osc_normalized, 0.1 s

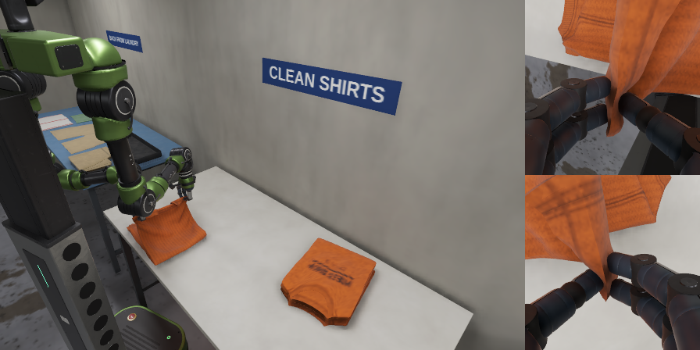R 446 -110 167, 14 40 -91, 31 85 42, 0, tips 0 -14 144, 12 4 146, -12 3 147. L 227 -30 167, 14 40 -91, -31 -85 -42, 3, tips 0 12 145, 12 -9 147, -12 -8 147. Base. Camera -518 -1042 1017, 77 40 -50, 46 -89 -1

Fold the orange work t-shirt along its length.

[0.003, 0.005, -0.008, -0.007, 0.001, 0.000, 1.00, 0.000, 0.000, 0.000, 0.000, 0.000, 0.000, 0.000, 0.000, 0.000, 0.003, 0.005, -0.008, -0.007, 0.001, 0.000, 1.00, 0.000, 0.000, 0.000, 0.000, 0.000, 0.000, 0.000, 0.000, 0.000, 0.000, 0.000, 0.000]
